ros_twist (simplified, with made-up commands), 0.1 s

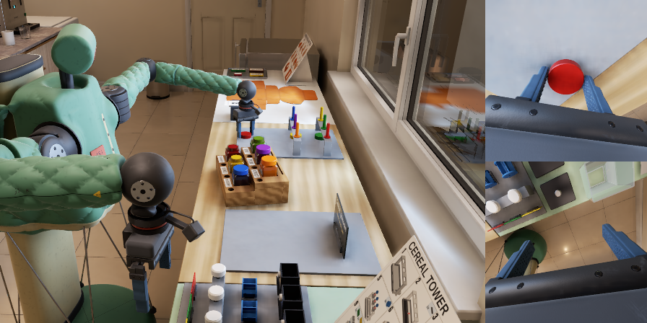R 564 -685 293, 0 0 -100, 0 -100 0, 110. L 504 708 23, 0 0 -100, -78 -63 0, 57. Base. Camera 825 -1337 860, -14 89 -43, 99 17 2

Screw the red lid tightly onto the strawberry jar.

right_twist: {linear: {x: 0.000, y: 0.000, z: 0.000}, angular: {x: 0.00, y: 0.00, z: 0.00}}
right_gripper: {position: 0.110}
left_twist: {linear: {x: 0.000, y: -0.004, z: -0.005}, angular: {x: 0.00, y: 0.00, z: 0.00}}
left_gripper: {position: 0.042}
cmd_vel: {linear: {x: 0.000, y: 0.000}, angular: {z: 0.00}}
